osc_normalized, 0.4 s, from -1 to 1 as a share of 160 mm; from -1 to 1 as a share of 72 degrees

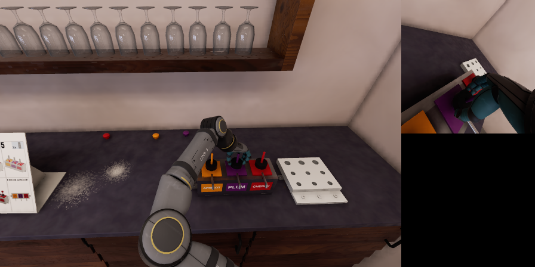R 494 3 144, 0 2 -100, 21 -98 -1, 38, tips 13 14 104, 18 65 105, 4 65 105. Base. Camera 25 156 662, 78 -3 -63, -4 -100 0

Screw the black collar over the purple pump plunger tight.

[0.003, -0.005, 0.002, 0.001, 0.005, -0.350, -0.02, -0.010, -0.090, 0.014, 0.006, 0.064, 0.008, 0.002, 0.048, 0.005, 0.000, 0.000, 0.000]
